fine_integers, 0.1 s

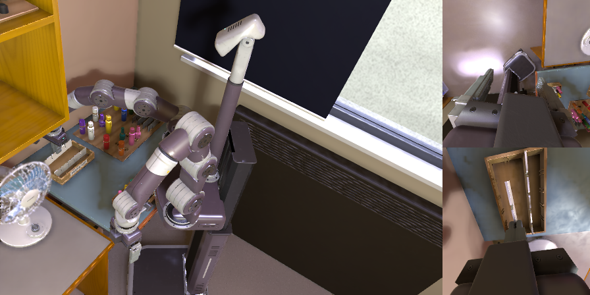R 579 -284 123, -3 -5 -100, -84 54 -1, 3. L 252 333 354, 1 0 -100, 59 -81 0, 94. Base. Camera 246 931 1426, -24 -69 -69, -97 12 21
57928,-28381,12328,14825,-27133,534,314,25223,33264,35436,-29884,-9681,-218,9400,0,0,0

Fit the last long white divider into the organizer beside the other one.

58206,-28048,11796,14506,-27379,584,24,25186,33218,35455,-29879,-9684,-226,9400,7,-4,4
